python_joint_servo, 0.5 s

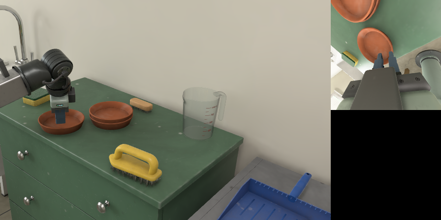R joints -33 106 124 165 22 -96 27, 674 495 67, -7 40 -92, 15 -90 -40, 19. Camera 847 -559 591, 13 89 -43, 99 -12 6
arm.servo_j([-0.568, 1.848, 0.124, 0.165, 0.384, -1.673, 0.474])
arm.gripper.move(0.019)

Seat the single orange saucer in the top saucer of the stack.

arm.servo_j([-0.558, 1.834, 0.123, 0.163, 0.389, -1.662, 0.455])
